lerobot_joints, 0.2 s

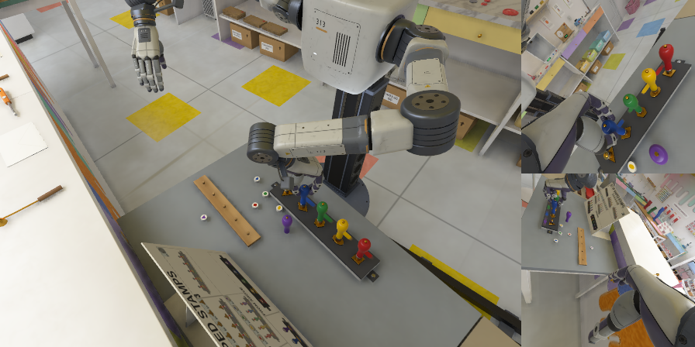R joints -39 117 42 97 129 -55 -32, 540 -319 1113, 0 0 -100, 65 76 0, 96, tips 15 -12 123, 21 106 124, 4 106 125, -13 107 122, -28 104 102. L joints 99 32 -109 89 114 -108 -152, 479 207 962, 1 0 -100, 88 -47 1, 20, tips 15 -28 124, 23 -61 125, 6 -64 125, -10 -43 56, -22 -41 51. Torso joints 695. Base. Camera 885 500 1638, -42 -48 -77, -71 70 -5
{"right_j1.pos": -38.6, "right_j2.pos": 116.8, "right_j3.pos": 41.7, "right_j4.pos": 97.2, "right_j5.pos": 129.0, "right_j6.pos": -54.7, "right_j7.pos": -31.9, "right_grip.pos": 100, "right_thumb_x.pos": 15.0, "right_thumb_y.pos": -12.0, "right_thumb_z.pos": 123.1, "right_index_x.pos": 21.1, "right_index_y.pos": 105.7, "right_index_z.pos": 124.2, "right_middle_x.pos": 4.0, "right_middle_y.pos": 106.3, "right_middle_z.pos": 125.3, "right_ring_x.pos": -12.5, "right_ring_y.pos": 106.7, "right_ring_z.pos": 121.6, "right_little_x.pos": -28.1, "right_little_y.pos": 104.4, "right_little_z.pos": 102.2, "left_j1.pos": 98.6, "left_j2.pos": 31.8, "left_j3.pos": -108.9, "left_j4.pos": 88.8, "left_j5.pos": 114.1, "left_j6.pos": -108.4, "left_j7.pos": -152.4, "left_grip.pos": 21, "left_thumb_x.pos": 14.8, "left_thumb_y.pos": -28.0, "left_thumb_z.pos": 123.9, "left_index_x.pos": 23.4, "left_index_y.pos": -61.3, "left_index_z.pos": 125.4, "left_middle_x.pos": 6.5, "left_middle_y.pos": -64.2, "left_middle_z.pos": 124.7, "left_ring_x.pos": -10.0, "left_ring_y.pos": -43.2, "left_ring_z.pos": 55.6, "left_little_x.pos": -21.8, "left_little_y.pos": -41.5, "left_little_z.pos": 50.9, "t1.pos": 694.8, "forward.pos": 0.0, "left.pos": 0.0, "turn_left.pos": 0.0}

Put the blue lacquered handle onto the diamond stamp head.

{"right_j1.pos": -38.6, "right_j2.pos": 116.8, "right_j3.pos": 41.8, "right_j4.pos": 97.2, "right_j5.pos": 129.1, "right_j6.pos": -54.7, "right_j7.pos": -31.9, "right_grip.pos": 100, "right_thumb_x.pos": 14.9, "right_thumb_y.pos": -12.0, "right_thumb_z.pos": 123.1, "right_index_x.pos": 21.1, "right_index_y.pos": 105.6, "right_index_z.pos": 124.3, "right_middle_x.pos": 3.9, "right_middle_y.pos": 106.3, "right_middle_z.pos": 125.3, "right_ring_x.pos": -12.6, "right_ring_y.pos": 106.7, "right_ring_z.pos": 121.6, "right_little_x.pos": -28.2, "right_little_y.pos": 104.3, "right_little_z.pos": 102.2, "left_j1.pos": 98.5, "left_j2.pos": 31.6, "left_j3.pos": -108.9, "left_j4.pos": 88.5, "left_j5.pos": 114.1, "left_j6.pos": -108.3, "left_j7.pos": -152.4, "left_grip.pos": 6, "left_thumb_x.pos": 14.8, "left_thumb_y.pos": -30.5, "left_thumb_z.pos": 123.4, "left_index_x.pos": 23.5, "left_index_y.pos": -60.3, "left_index_z.pos": 124.9, "left_middle_x.pos": 6.5, "left_middle_y.pos": -62.7, "left_middle_z.pos": 124.2, "left_ring_x.pos": -10.1, "left_ring_y.pos": -43.5, "left_ring_z.pos": 55.4, "left_little_x.pos": -21.4, "left_little_y.pos": -41.5, "left_little_z.pos": 50.9, "t1.pos": 694.6, "forward.pos": 0.0, "left.pos": 0.1, "turn_left.pos": 0.0}
